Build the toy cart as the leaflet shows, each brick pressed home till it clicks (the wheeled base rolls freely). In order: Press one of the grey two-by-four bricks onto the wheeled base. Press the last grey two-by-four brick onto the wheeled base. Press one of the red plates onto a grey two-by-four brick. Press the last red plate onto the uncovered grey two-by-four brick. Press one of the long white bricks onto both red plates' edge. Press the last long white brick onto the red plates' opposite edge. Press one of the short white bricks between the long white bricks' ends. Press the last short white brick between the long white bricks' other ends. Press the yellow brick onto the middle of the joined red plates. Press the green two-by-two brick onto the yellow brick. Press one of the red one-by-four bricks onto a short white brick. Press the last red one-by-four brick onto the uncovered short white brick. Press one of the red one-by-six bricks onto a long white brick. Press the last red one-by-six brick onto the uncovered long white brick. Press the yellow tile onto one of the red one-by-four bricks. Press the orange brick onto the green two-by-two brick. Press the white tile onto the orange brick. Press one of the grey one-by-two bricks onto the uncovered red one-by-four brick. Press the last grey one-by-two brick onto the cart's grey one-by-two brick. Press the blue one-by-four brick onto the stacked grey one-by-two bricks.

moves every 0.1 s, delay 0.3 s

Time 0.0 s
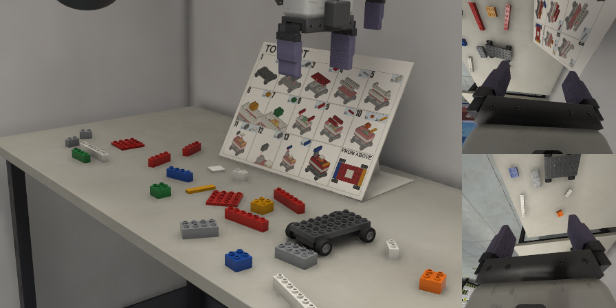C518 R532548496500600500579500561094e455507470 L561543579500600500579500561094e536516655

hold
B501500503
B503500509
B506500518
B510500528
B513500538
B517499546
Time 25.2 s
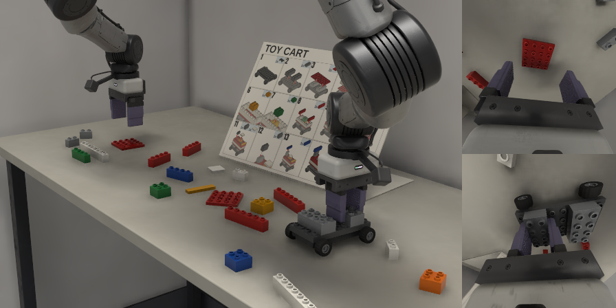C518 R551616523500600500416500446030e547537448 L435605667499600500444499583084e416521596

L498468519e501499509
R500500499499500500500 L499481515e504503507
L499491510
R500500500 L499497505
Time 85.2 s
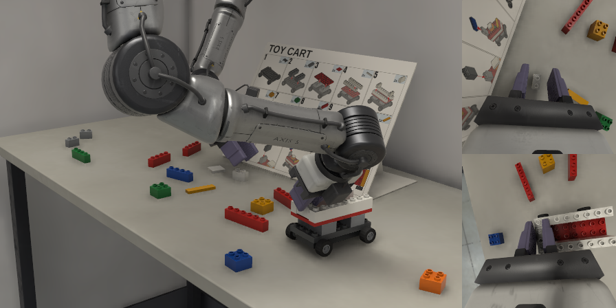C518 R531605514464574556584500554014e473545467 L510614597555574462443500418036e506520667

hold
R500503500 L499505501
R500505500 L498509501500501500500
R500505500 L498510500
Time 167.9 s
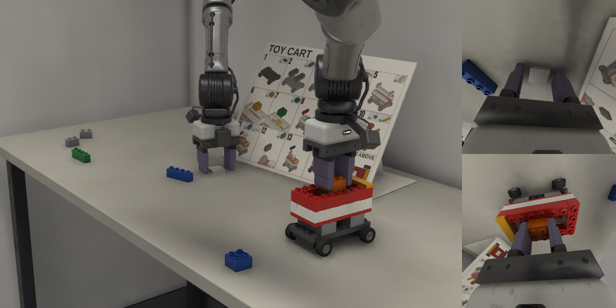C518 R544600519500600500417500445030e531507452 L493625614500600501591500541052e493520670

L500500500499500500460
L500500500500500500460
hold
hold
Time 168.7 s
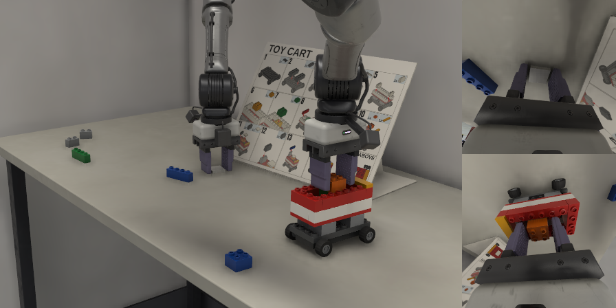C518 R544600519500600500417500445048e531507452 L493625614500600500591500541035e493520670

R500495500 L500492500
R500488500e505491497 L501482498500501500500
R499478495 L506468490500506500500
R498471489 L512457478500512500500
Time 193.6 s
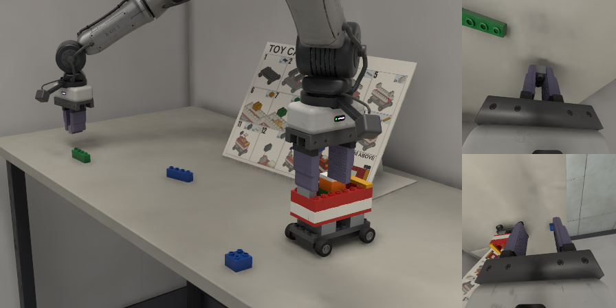C518 R533582468500600500417500445047e506484410 L407610655499600501425499566015e474519669

L542481452499486500500
L542483451500485499500e519501501
L542485451500485499500e517505497
L543486450500486500500
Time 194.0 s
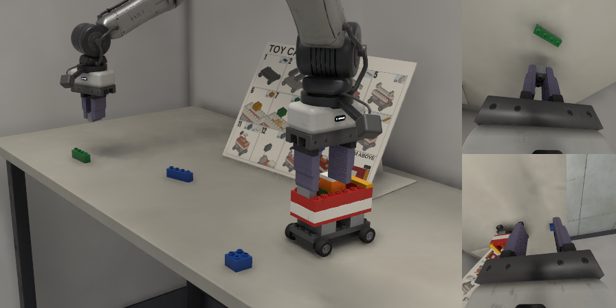C518 R533582468500600500417500445047e506484410 L425599635499600500413499550015e485514675

L543487451500486500500
L543488451500486499500
L542489451500485499500
L542490450499485500500
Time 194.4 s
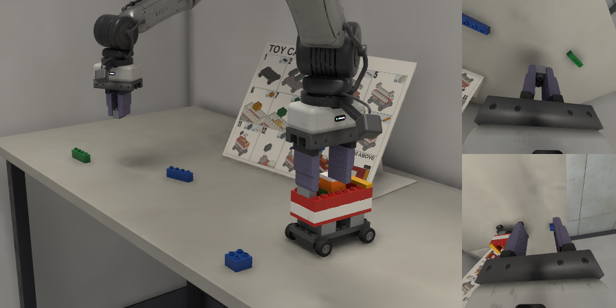C518 R533582468500600500417500445047e506484410 L443593614499600500405499530015e492517673

L543491450499486500500
L543492451500486500500
L543492451500486500500
L543492450500486499500
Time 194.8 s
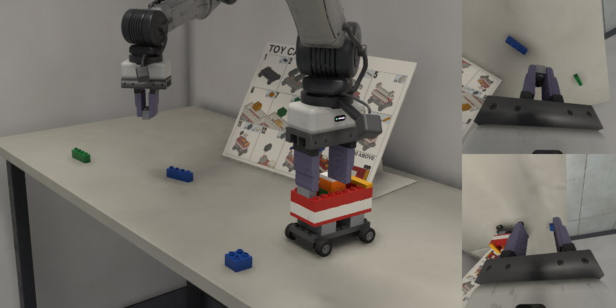C518 R533582468500600500417500445047e506484410 L460589595500600500401500511015e495522667

L543493451500486499500
L542495451500485500500
L542495451500486500500e523517456
L543495451500486500500e525514454
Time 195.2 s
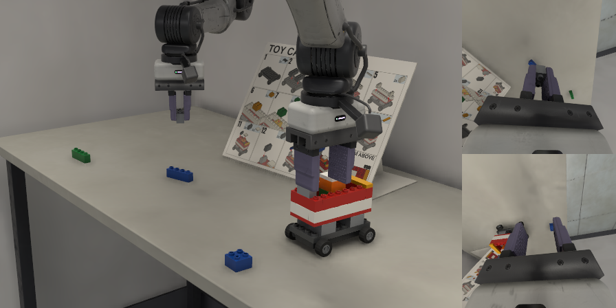C518 R533582468500600500417500445047e506484410 L478585573500600500401500489015e500532654

L544496450500486500500
L543497450500486500500
L543498450500486499500
L544499450499487499500
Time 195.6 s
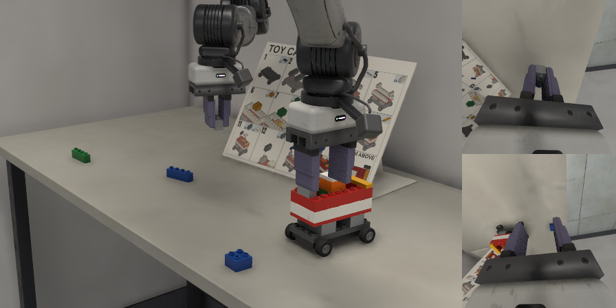C518 R533582467500600500417500445047e506484410 L500583549499600500406500465015e511541630

L543501451499490500500e513502452
L542504452500493500500e513498452
L538508456500496499500e515495456
L532512463e513494463
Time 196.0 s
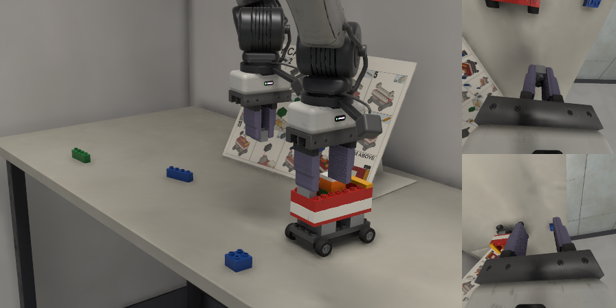C518 R533582467500600500417500445047e506484410 L516583530500600500414500450015e516543614

L521515476
L509516490499500500500
L502513499
hold
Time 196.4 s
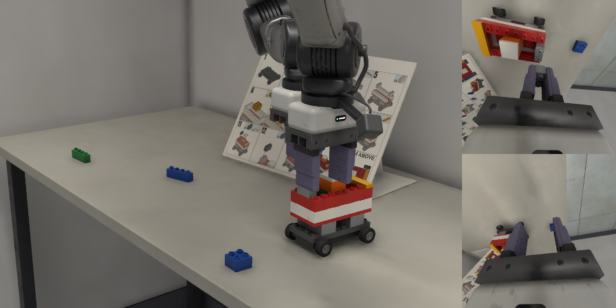C518 R533582467500600500417500445047e506484410 L532588511500600501416500445015e522541592

hold
hold
L500504501
L500507501
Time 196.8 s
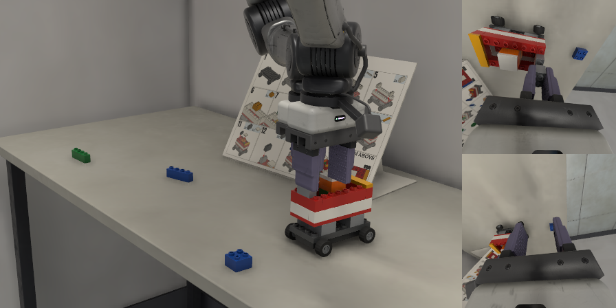C518 R533582468500600500417500445047e506484410 L533591511500600500416500445015e522541592

L500508500
L500507500
L500506500
L500504500
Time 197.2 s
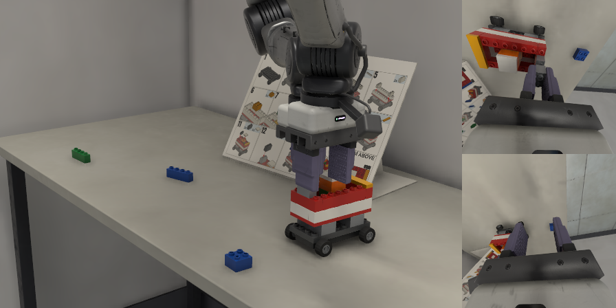C518 R533582468500600500417500445047e506484410 L533593511500600500416500445015e522541592

L500503500
hold
L500501500
L500500500
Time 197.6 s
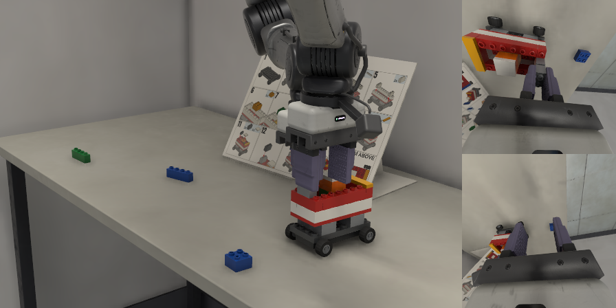C518 R533582468500600500417500445047e506484410 L533595511500600500416500445015e522541592

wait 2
L500503500
L500505500
L500505500
L500504500
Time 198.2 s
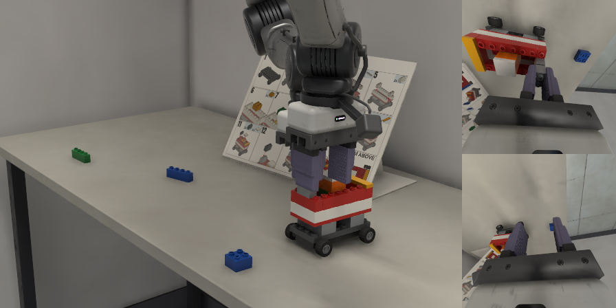C518 R533582467500600500417500445047e506484410 L533595511500600500416500445015e522541592

hold
hold
L500502500
L500501500
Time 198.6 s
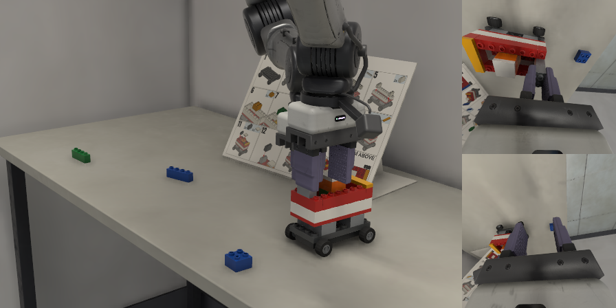C518 R533582468500600500417500445047e506484410 L533596511500600500416500445015e522541592

L500500500
hold
hold
L500500500500499500521
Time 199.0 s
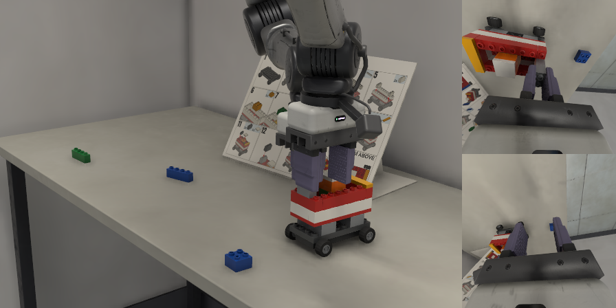C518 R533582468500600500417500445047e506484410 L533596511500600500416500445015e522541592

hold
hold
hold
hold
hold
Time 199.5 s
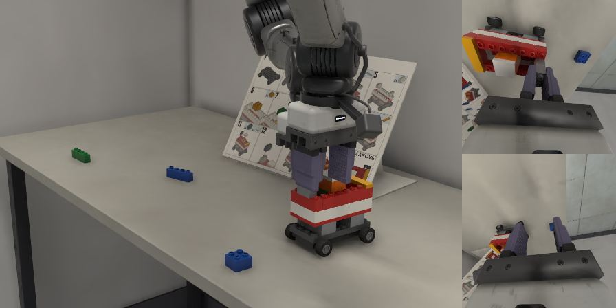C518 R533582467500600500417500445047e506484410 L533596511500600500417500445015e522542592

hold
hold
L498496502
L496490507
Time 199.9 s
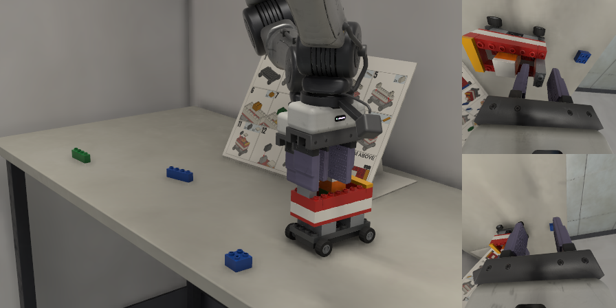C518 R533582467500600500417500445047e506484410 L533596511500600500417500444035e522542592

L488486520500499500500
L476486536500497500500
L467490549500495500500e478507549
L464496555501494500500e473505554
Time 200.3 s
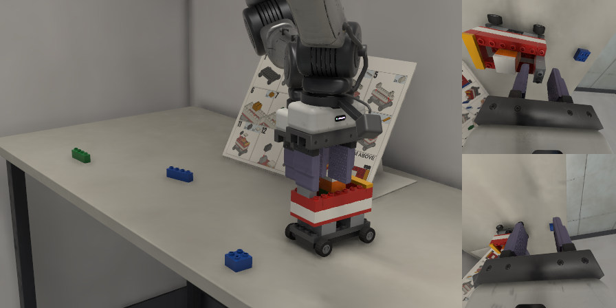C518 R533582467500600500417500445047e506484410 L532593512500600500417500445036e522542593

L463500556501493500500e472501556
L463503556500493500500e472496557
L462506557500493500500e472491557
L462508557500493500500e472486555
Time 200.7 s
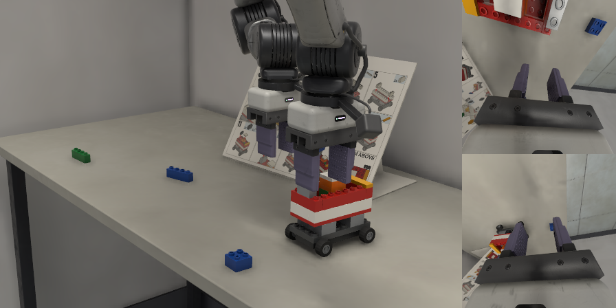C518 R533582468500600500417500445047e506484410 L519589531500600500421500439036e514544613

L463510555500494500500e473482553
L464513554501494500500
L464516555501493500500
L464518554500493501500
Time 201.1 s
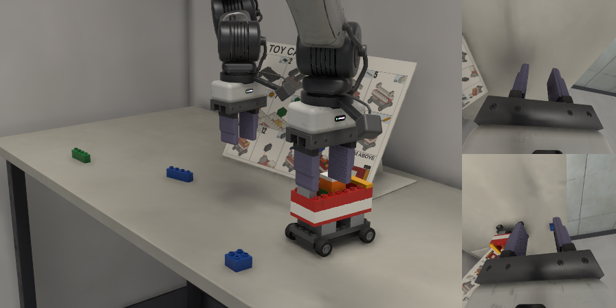C518 R533582468500600500417500445047e506484410 L503591556500600499428500431036e502540638

L465522553500494501500
L466527551500494500500
L471532542500495500500
L479535531
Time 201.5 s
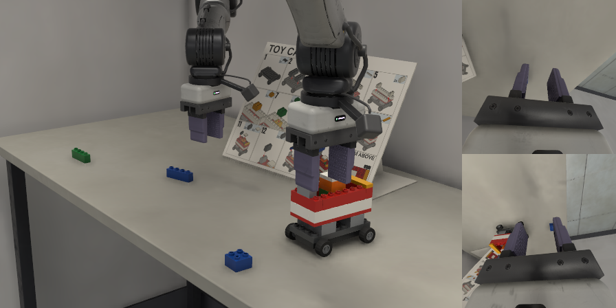C518 R533582468500600500417500445047e506484410 L485599582500600500436500423036e490527662

L489531517
L496523507
L499513501
hold
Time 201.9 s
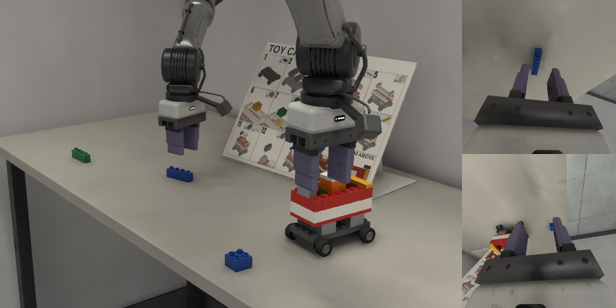C518 R533582468500600500417500445047e506484410 L475611598500600500440500420036e486523667

hold
hold
L500506500
L499512500
